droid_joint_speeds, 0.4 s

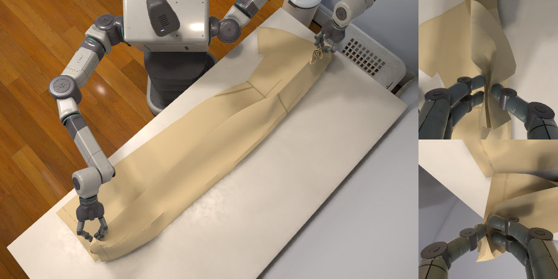R joints 123 27 -96 61 61 -51 -69, 1007 -242 152, 78 -2 -62, -27 89 -37, 3, tips 0 -10 143, 12 9 144, -12 10 145. L joints 81 143 -48 95 -60 107 4, 264 642 249, -4 -3 -100, 79 61 -5, 5, tips 0 12 145, 12 -11 147, -12 -9 146. Torso joints 51. Camera 1018 182 1351, -31 0 -95, 0 100 0

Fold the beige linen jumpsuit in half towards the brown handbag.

[0.03, 0.34, -0.13, 0.47, -0.24, -0.01, 0.20, 1.00, 0.000, 0.000, 0.000, 0.000, 0.000, 0.000, 0.000, 0.000, 0.000, 0.00, 0.00, 0.00, 0.00, 0.00, 0.00, 0.00, 1.00, 0.000, 0.000, 0.000, 0.000, 0.000, 0.000, 0.000, 0.000, 0.000, 0.000]
